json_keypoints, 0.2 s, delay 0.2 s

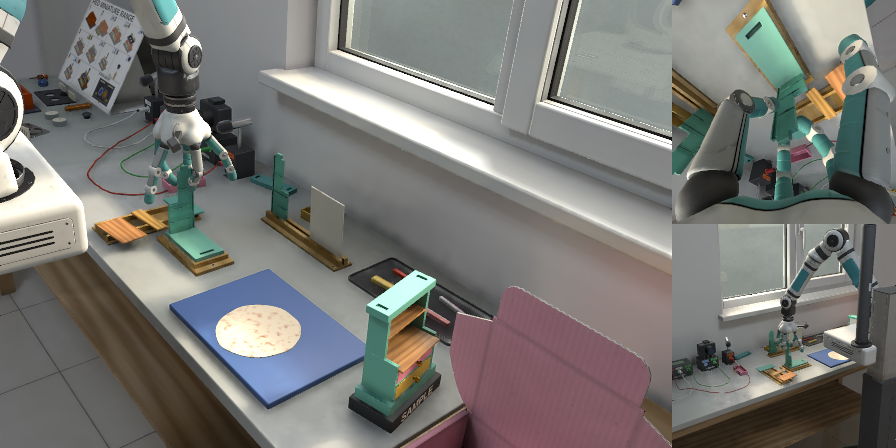R 454 223 904, 3 1 -100, -5 100 1, 29, tips 0 -22 146, 90 -29 145, 13 18 147, -13 18 146, -89 -29 145. Base. Camera -51 -873 1461, 56 68 -47, 80 -60 7
{"arm": {"points": [450.9, 221.5, 1024.3, 455.2, 198.7, 904.1, 452.8, 247.4, 904.7], "thumb": [0.0, -22.3, 146.2], "index": [89.6, -29.2, 144.7], "middle": [13.2, 18.3, 146.6], "ring": [-13.1, 18.1, 146.2], "little": [-88.5, -28.9, 145.1]}, "base": [0.0, 0.0, 0.000]}

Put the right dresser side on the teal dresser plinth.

{"arm": {"points": [454.3, 220.9, 1052.9, 458.9, 200.4, 932.7, 455.4, 244.4, 933.2], "thumb": [0.0, -19.8, 145.3], "index": [112.6, -36.3, 129.7], "middle": [11.8, 15.8, 145.6], "ring": [-11.6, 16.2, 145.2], "little": [-111.5, -36.4, 130.1]}}
